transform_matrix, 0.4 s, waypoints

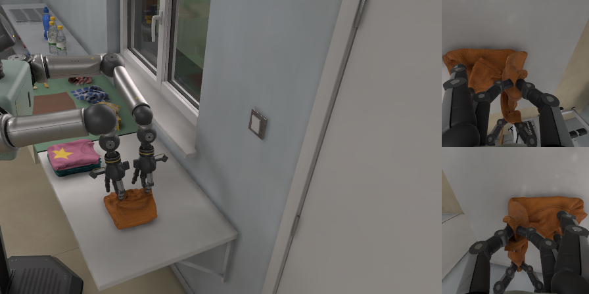R 463 -61 903, 16 -18 -97, -38 89 -23, 1, tips 0 -11 144, 23 77 145, 0 8 145, -23 78 145. L 567 -18 903, 2 -24 -97, 38 -90 23, 1, tips 0 9 145, 23 -87 141, 0 -10 146, -23 -83 143. Base. Camera 534 -1393 2049, 19 81 -55, 98 -14 12
right matrix: -0.910 -0.381 0.163 0.463 -0.407 0.895 -0.183 -0.061 -0.077 -0.233 -0.970 0.903; gripper: 0.001; thumb: 0.000 -0.011 0.144; index: 0.023 0.077 0.145; middle: 0.000 0.008 0.145; ring: -0.023 0.078 0.145
left matrix: 0.924 0.382 0.020 0.567 0.375 -0.895 -0.242 -0.018 -0.074 0.231 -0.970 0.903; gripper: 0.001; thumb: 0.000 0.009 0.145; index: 0.023 -0.087 0.141; middle: 0.000 -0.010 0.146; ring: -0.023 -0.083 0.143
base: 0.000 0.000 0.000

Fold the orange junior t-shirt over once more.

right matrix: -0.909 -0.376 0.180 0.451 -0.410 0.886 -0.219 -0.033 -0.077 -0.273 -0.959 0.884; gripper: 0.000; thumb: 0.000 0.013 0.131; index: 0.023 0.077 0.146; middle: 0.000 -0.026 0.123
left matrix: 0.925 0.378 0.035 0.556 0.372 -0.885 -0.280 0.011 -0.075 0.272 -0.959 0.885; gripper: 0.000; thumb: 0.000 -0.017 0.129; middle: 0.000 0.027 0.122; ring: -0.023 -0.088 0.140
